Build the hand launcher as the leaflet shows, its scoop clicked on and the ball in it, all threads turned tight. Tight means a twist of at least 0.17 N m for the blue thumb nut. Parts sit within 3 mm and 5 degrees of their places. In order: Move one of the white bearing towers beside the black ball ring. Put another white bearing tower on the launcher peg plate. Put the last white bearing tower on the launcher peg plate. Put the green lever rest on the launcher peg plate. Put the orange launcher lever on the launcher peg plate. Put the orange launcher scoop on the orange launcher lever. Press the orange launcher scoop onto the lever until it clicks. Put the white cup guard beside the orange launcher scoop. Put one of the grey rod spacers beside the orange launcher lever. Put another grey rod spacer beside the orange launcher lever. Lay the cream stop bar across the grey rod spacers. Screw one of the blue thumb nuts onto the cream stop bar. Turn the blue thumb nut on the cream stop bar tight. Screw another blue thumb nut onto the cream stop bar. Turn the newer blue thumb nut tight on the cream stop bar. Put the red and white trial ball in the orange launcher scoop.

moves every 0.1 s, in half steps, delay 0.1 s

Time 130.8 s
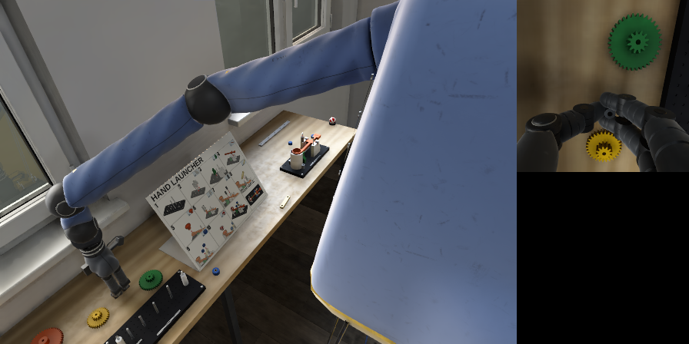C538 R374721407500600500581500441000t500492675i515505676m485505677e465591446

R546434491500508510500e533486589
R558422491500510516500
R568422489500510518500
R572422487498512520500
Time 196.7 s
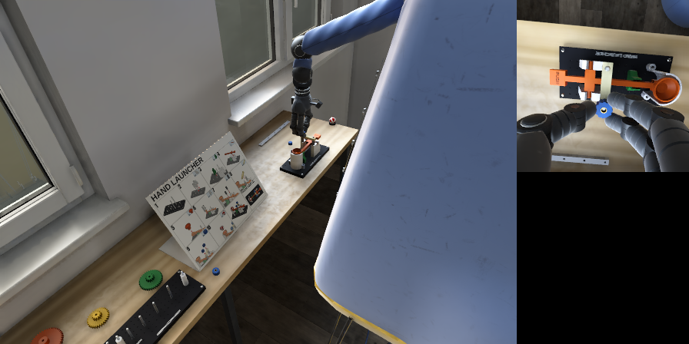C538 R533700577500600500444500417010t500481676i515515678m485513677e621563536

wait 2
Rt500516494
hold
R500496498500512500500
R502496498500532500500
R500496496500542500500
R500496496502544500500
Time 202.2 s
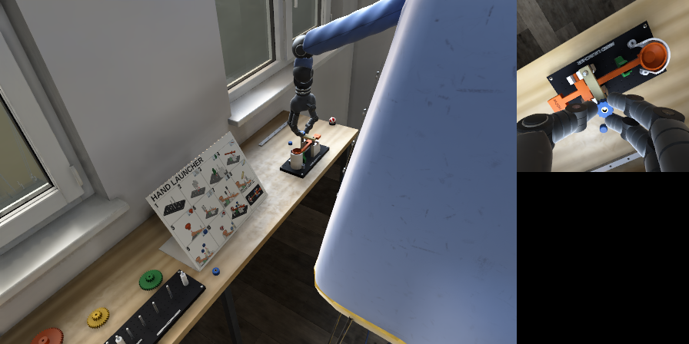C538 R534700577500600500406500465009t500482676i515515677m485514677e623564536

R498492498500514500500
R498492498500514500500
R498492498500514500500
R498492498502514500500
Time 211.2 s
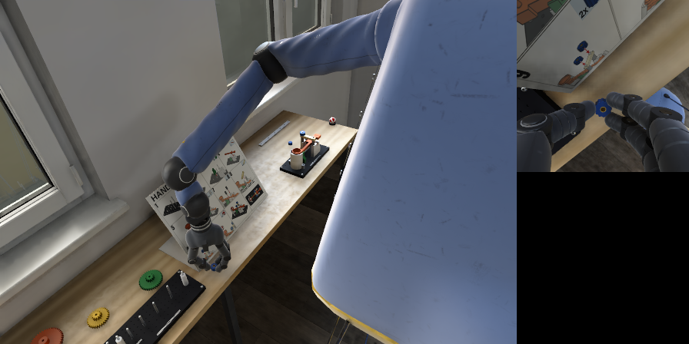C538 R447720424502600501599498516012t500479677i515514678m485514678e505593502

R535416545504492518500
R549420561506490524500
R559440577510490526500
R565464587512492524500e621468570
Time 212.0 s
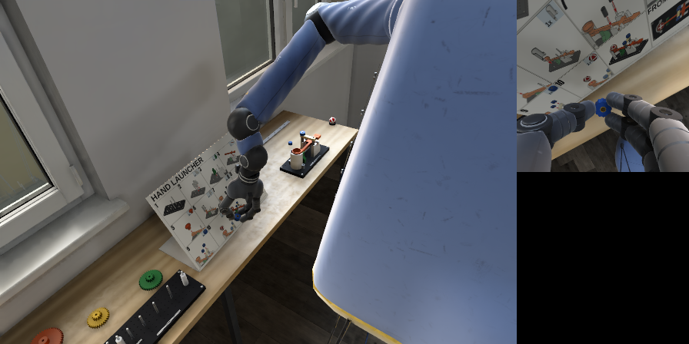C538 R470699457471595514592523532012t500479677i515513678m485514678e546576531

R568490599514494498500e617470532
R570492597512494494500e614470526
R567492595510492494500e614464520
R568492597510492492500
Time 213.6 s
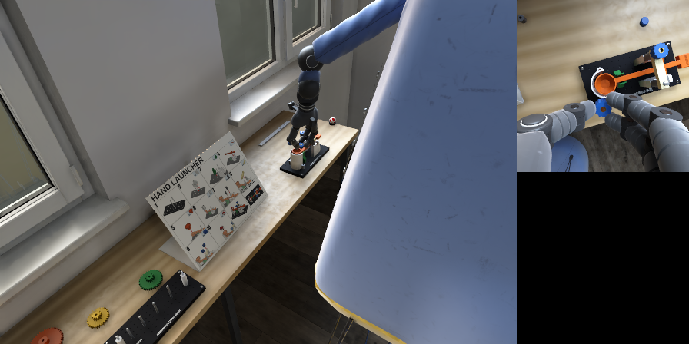C538 R531694548493598516582496558012t500479677i515513678m485514678e629552536

R559486589480492488500
R549488571486492492500
R533502548492496496500
R518512526496498498500
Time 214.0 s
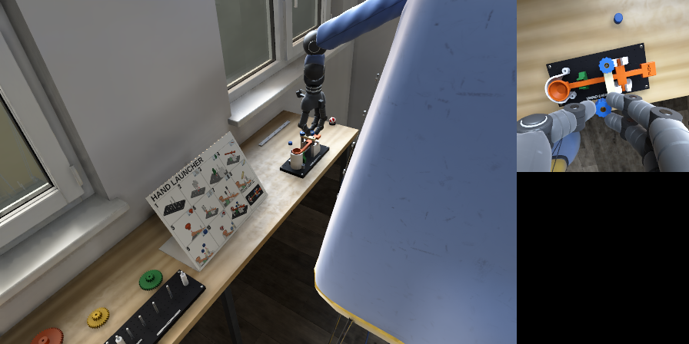C538 R543692566499600501578500563012t500479677i515513678m485514678e632550534

R508510510
hold
hold
hold
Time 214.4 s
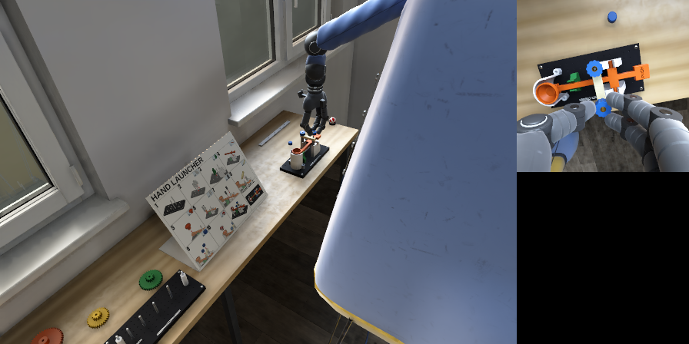C538 R544695569500600500577500563012t500479677i515513678m485514678e632550535

R500500498500500498500
R498504498
R498504498500498498500
R500504496
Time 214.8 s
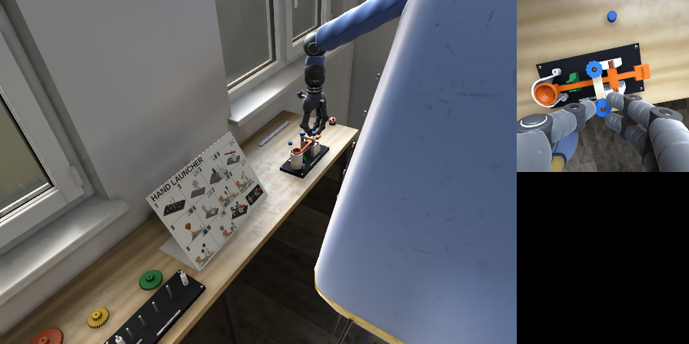C538 R544696569501600500577500563012t500479677i515513678m485514678e630551535

R500504496
R500506496
R500504496
R500504498
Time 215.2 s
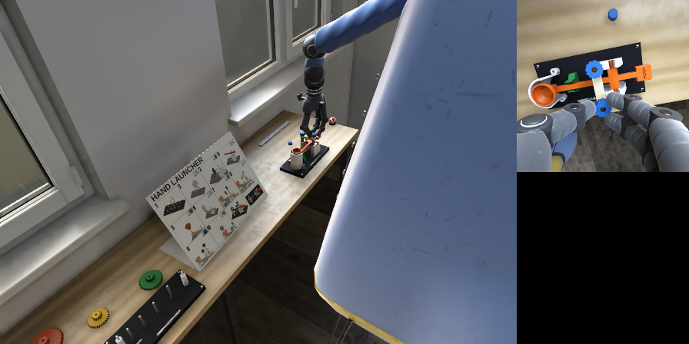C538 R544698569501600500577499564012t500479677i515513678m485514678e629551535

hold
R500498498500508500500
R500498498500542500500
R500498498502576500500e492504502
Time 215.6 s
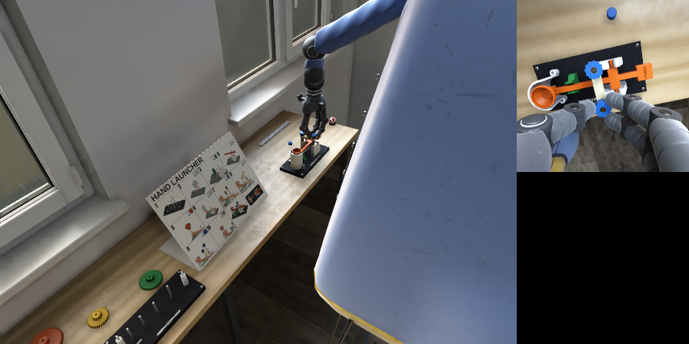C538 R544698569501600500581499559011t500479677i515513678m485514678e629552536

R502498498502592500500
R500496498500594500500
R500496498500570500500
R500498498500532500500
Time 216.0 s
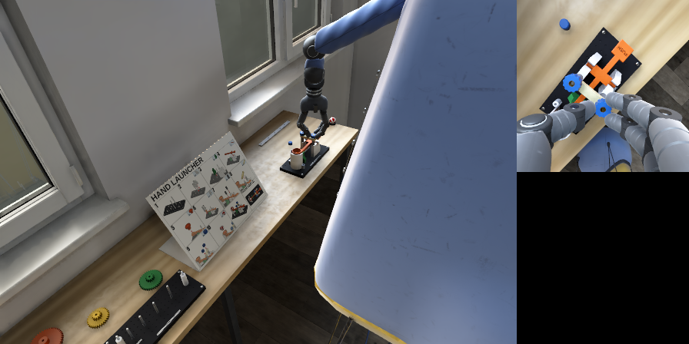C538 R544698569501600499600499496011t500479677i515513678m485514678e629553535

hold
hold
R500498498502538500500
R498500498502580500500
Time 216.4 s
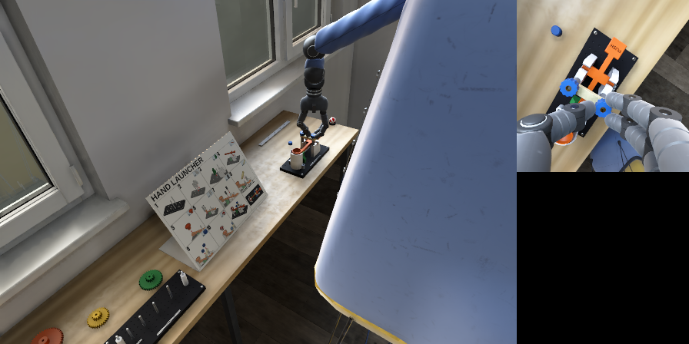C538 R544698569501600499599499484011t500479677i515513678m485514678e629553535

R498500498502596500500
R498498500502596500500e498506500
R500498500500594500500
R500498500500594500500m500491496
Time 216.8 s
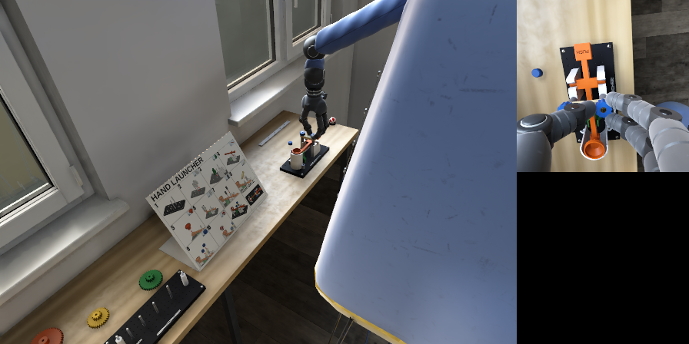C538 R544698569501600500564500423011t500480676i515513678m485514678e630555535

R500498500502596500500
R500498500502596500500e498506500
R502498500500598500500
R502498500500596500500
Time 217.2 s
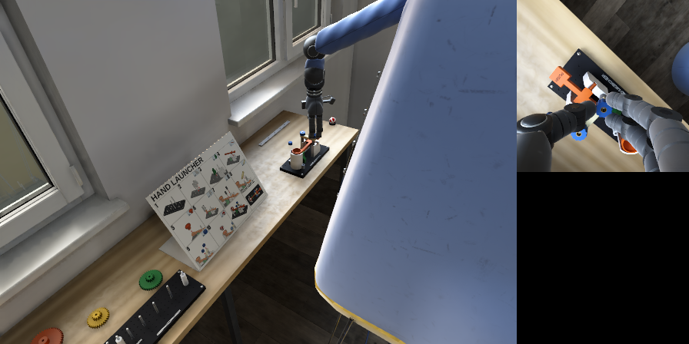C538 R544699569501600500496500400011t500480676i515513678m485514678e631556534

R502498500502596500500
R502498500502596500500
R502498498500596500500e498504500
R502498498500596500500
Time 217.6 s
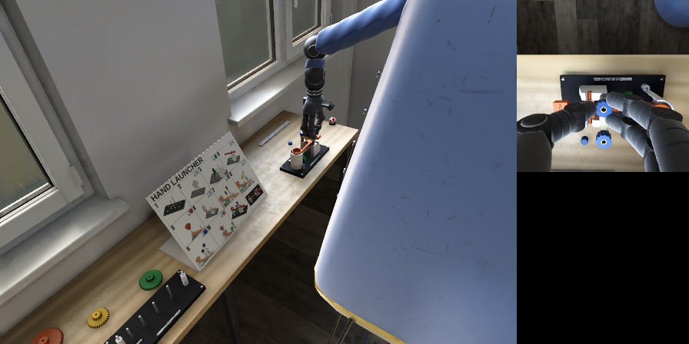C538 R544699569501600500430500429011t500480676i515514678m485514678e632558534

R502498498502596500500
R502498498502596500500
R502498498500596500500
R502496498500596500500e498504500
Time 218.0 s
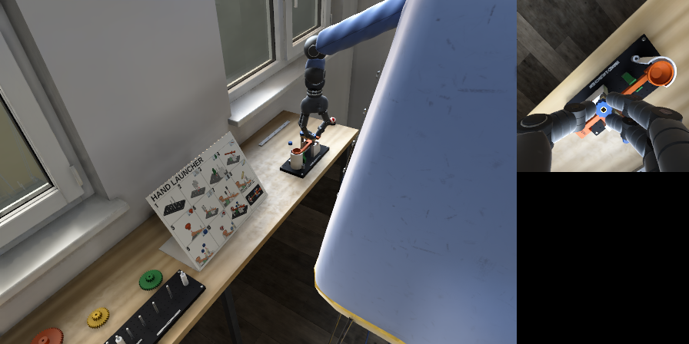C538 R544699568500600500400500494011t500480676i515513678m485514678e633559533

R502496498500596500500
R502498498500596500500
R502498496500596500500
R502496496502596500500
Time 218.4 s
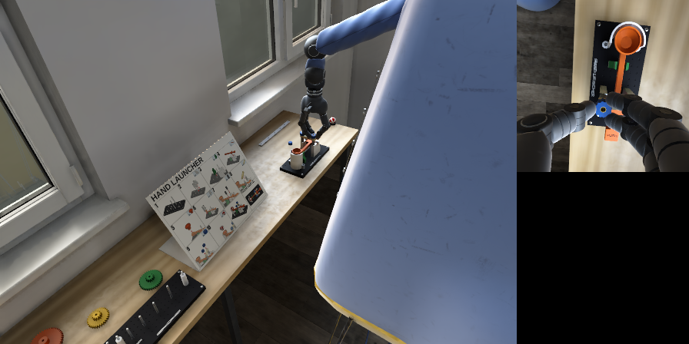C538 R544699568500600500422500563011t500479676i515513678m485514677e634560533

R502496498500596500500t500507498i500494498m500493498e494504502
R500498496500594500500t500502499i500498499m500498499
R500496496500592500500t500499500i500501500m500501500
R502496496500562500500t500498500i500502500m500502500
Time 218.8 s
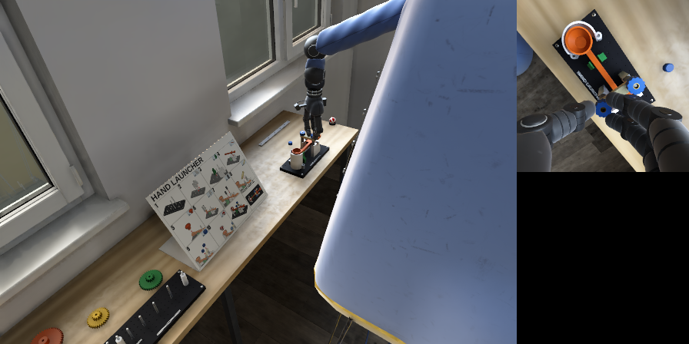C538 R544699568500600500484500599012t500479677i515513678m485515678e634561533

R502498498500518500500t500497500i500503500m500503500
R502498498500470500500t500496500i500504500m500504500
R502496496500428500500t500496500i500509500m500506500
R500496496500410500500t500499500i500509500m500505500e490494504
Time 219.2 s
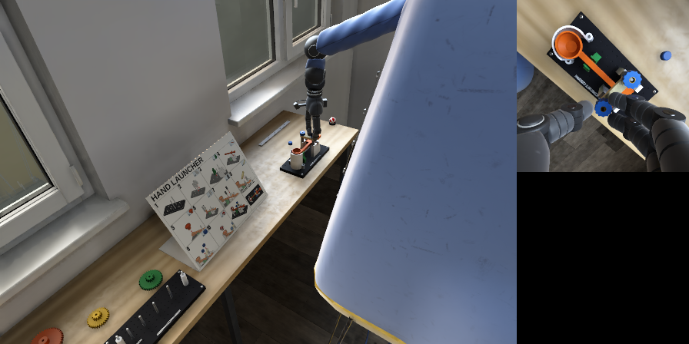C538 R544699568500600500485500599020t500475677i515517678m485518678e634562533

R500496498500406500500t500501500i500506500
R500496500500408500500i500501500
R502496498500408500500
R502496498500408500500
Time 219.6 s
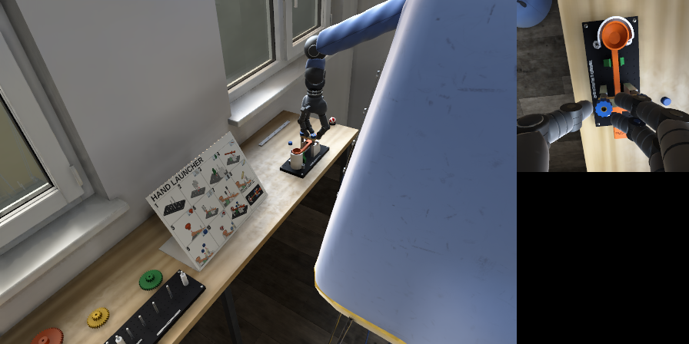C538 R545699568500600500423501564025t500475677i515524678m485522678e634560533

R502496498502408500500e496494502
R500496498500408500500
R500496500500408500500
R500498498500408500500
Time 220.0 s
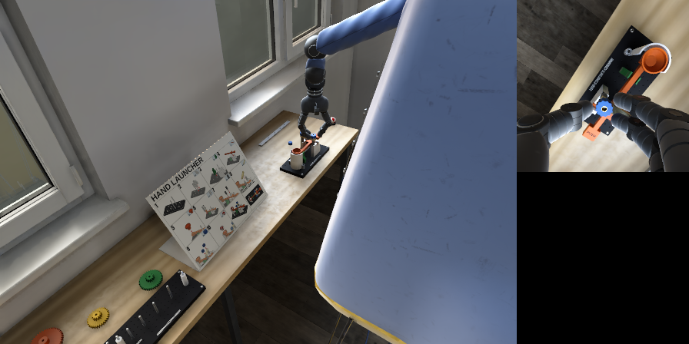C538 R545699569500600500400500498025t500475677i515523678m485523678e633559533

R500496498500408500500e490494504
R498496498500408500500
R498496498500408500500
R500496498500408500500
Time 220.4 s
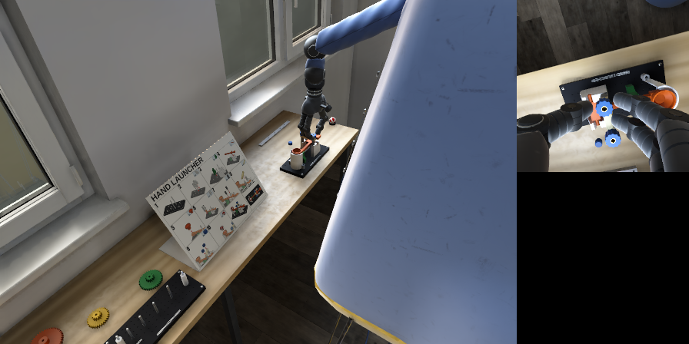C538 R544699569501600500425500434025t500475677i515523678m485523678e632558534

R500496498500406502500e490494504
R500496498500408500500
R498496498502408500500
R498498496500408500500
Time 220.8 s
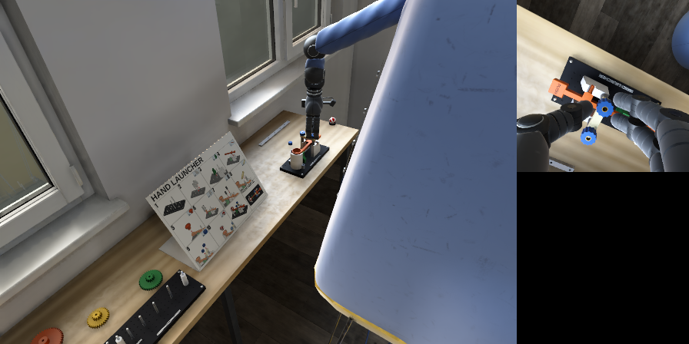C538 R544699569500600500478500402025t500475677i515523678m485523678e631556534

R500498496500410500500
R500496496500408500500e494494502
R498496496500408502500
R498496496500406502500
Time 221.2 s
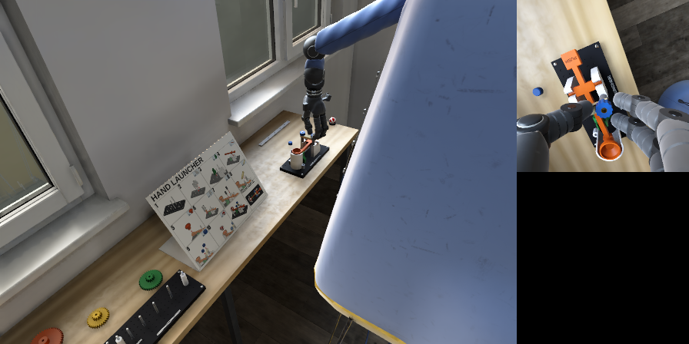C538 R544699569500600500555500417025t500475677i515523678m485523678e631556535

R500496496500404500500e488492504
R500496496502404500500
R498496496502406500500
R500498494500406500500t500502500i500499500m500499500
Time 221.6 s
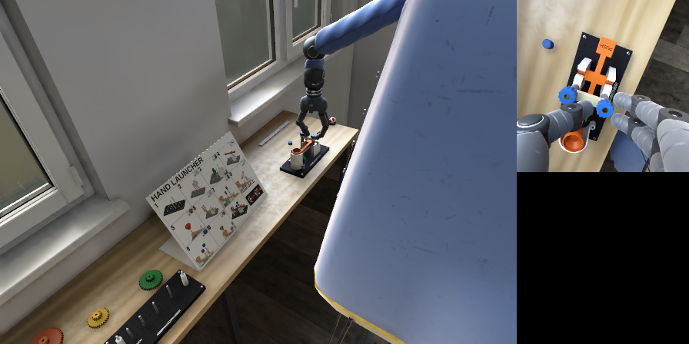C538 R544699569500600500597500475025t500475677i515523678m485523678e630554535

R500496494500404500500t500505500i500495500m500495500e488492504
R502496496500404500500t500505500
R500496496500404500500t500505500i500495500m500495500
R502498494500406500500t500505500i500495500m500495500
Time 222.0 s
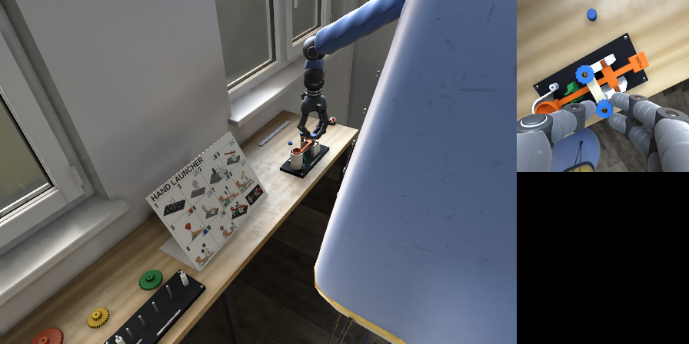C538 R544699568500600500588499547017t500479677i515519678m485519678e629552535

R502496496500410500500t500500499i500495500m500501500
R502496498500440500500t500502499i500499500m500499500e492492502
R500496498500478500500t500506498i500497499m500497499
R500496496500496500500t500510497i500495498m500494498
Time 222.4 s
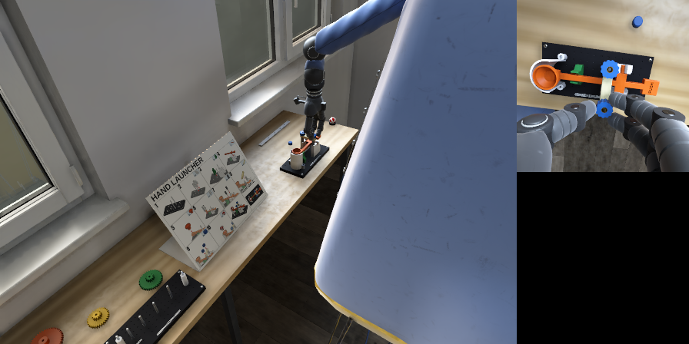C538 R544699568501600500551500586015t500480677i515517679m485517678e628551536

Rt500508497i500496498m500495498
R500496498i500495498m500494498
hold
hold
R500494498
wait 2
R500494500500542502500
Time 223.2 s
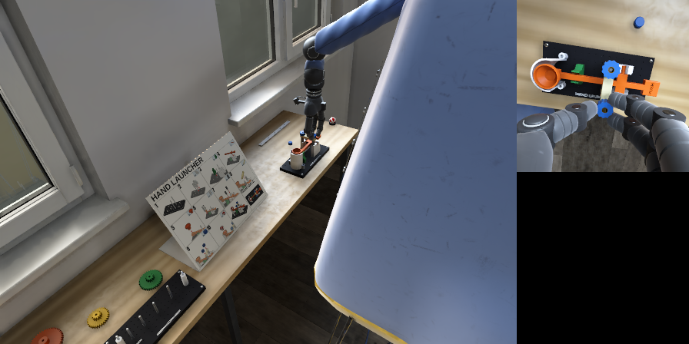C538 R544699568501600500551500586012t500481676i515517678m485517678e628550536

R498494500500582502500
R500494500500596500500
R498494500500598500500t500509497i500495498m500494498
R498494500500596500500t500511496i500494497m500493497e498506500
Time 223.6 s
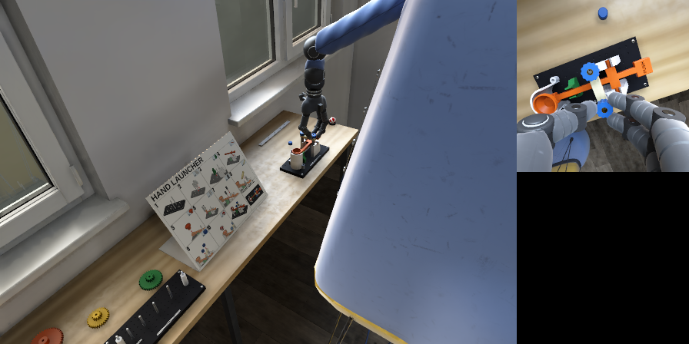C538 R544699568500600500590500543012t500481676i515516678m485517678e629552535

R500492500500596500500
R500494500500596500500m500492497
R502494500500596500500
R502492500500596500500e500506500
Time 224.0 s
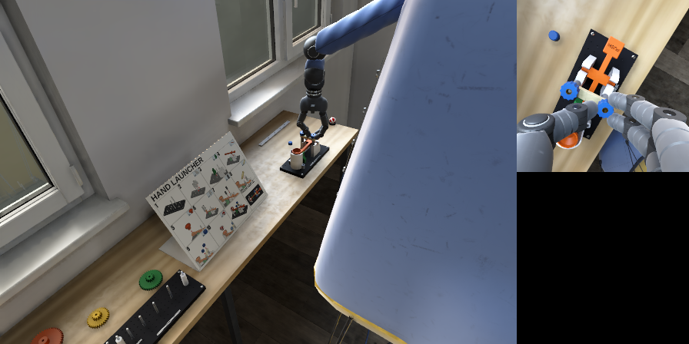C538 R544699569500600500596500471012t500482676i515516677m485517678e630554535

R502494500500596500500e494504502
R502492498500596500500
R502492498500596500500
R502492498500596500500
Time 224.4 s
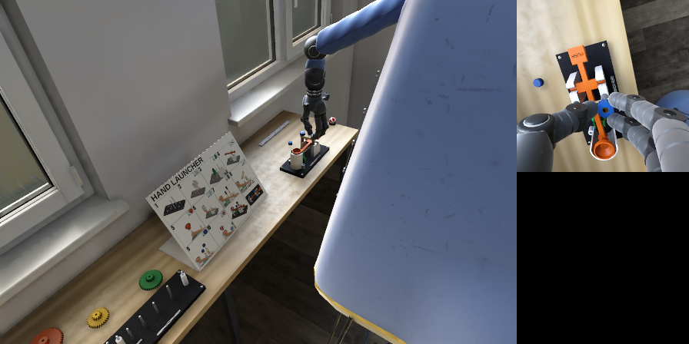C538 R544699569499600500551501414012t500482676i515517677m485517678e631555535

R502492498500594500500
R502492498498594500500
R502492498498594500500e494502502
R500492496500594498500
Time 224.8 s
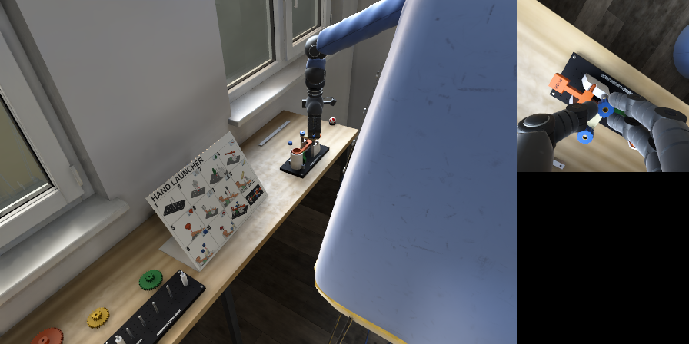C538 R544699569499600500480500402012t500482676i515517678m485517678e633557534

R500492496500592498500
R500494496500592500500
R500492496500590500500
R500492496500590500500
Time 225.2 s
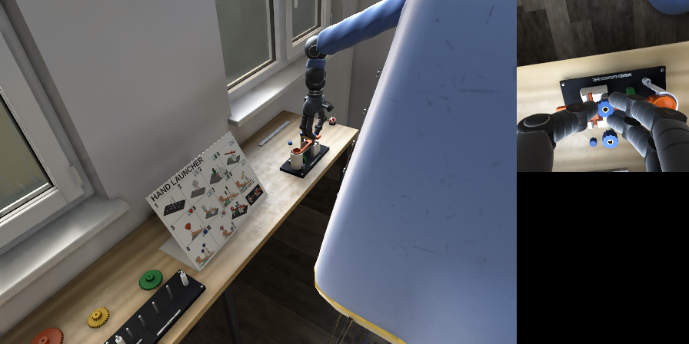C538 R545699569500600500421500439011t500482676i515517678m485516678e633558534

R498494498500592500500e498502500
R498492498500592500500
R498492498500592500500
R498494498500592502500
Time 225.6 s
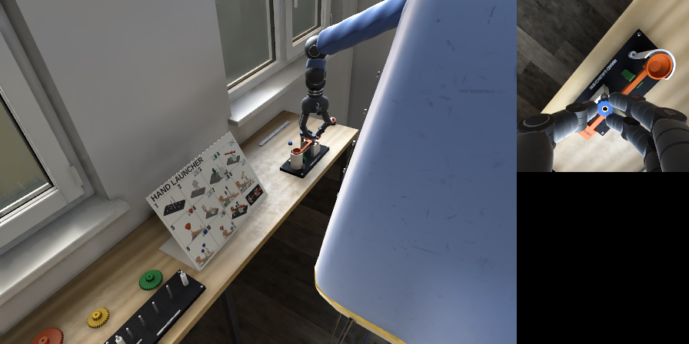C538 R545699569500600500400500505011t500482677i515517678m485515677e633559533

R498492498500592502500
R498492498500594500500i500493498m500495499
R496494498500592500500e492504502
R496494498500592500500t500510497m500496499
